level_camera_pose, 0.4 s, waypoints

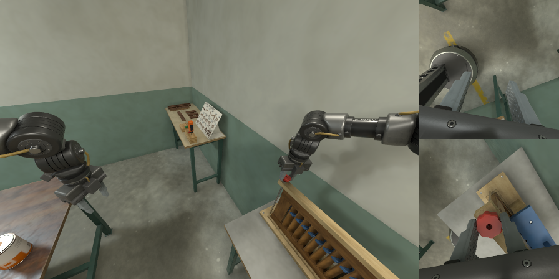R 354 505 434, 1 100 7, 100 -1 1, 33. L -392 453 282, 0 100 0, 23 0 97, 54. Base. Camera 837, 0 56 83, 100 0 0
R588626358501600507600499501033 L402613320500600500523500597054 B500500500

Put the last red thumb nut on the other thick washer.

R589627358501600507600499501051 L402613321500600500523500597054
